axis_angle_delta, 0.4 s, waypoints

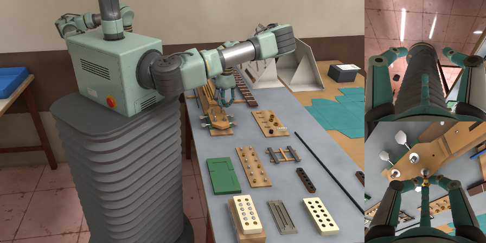R 441 -171 87, 0 0 -100, 93 -36 0, 13, tips 0 -13 146, 14 8 147, -13 7 146. L 380 372 188, 0 -1 -100, 98 -18 0, 80, tips 0 48 147, 42 -24 146, -41 -24 146. Base. Camera -516 -736 709, 64 54 -55, 64 -77 -2

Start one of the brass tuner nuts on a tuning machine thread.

right position: -0.3 0.8 -1.1; rotation: -0.09 -0.30 0.95 1.3; gripper: 0.0; thumb: 0.0 1.2 -0.6; index: -1.6 -0.9 -0.8; middle: 1.6 -0.9 -0.9
left position: 0.0 0.0 0.0; gripper: 8.0; thumb: 0.0 0.0 0.0; index: 0.0 0.0 0.0; middle: 0.0 0.0 0.0
base: 0.0 0.0 0.0
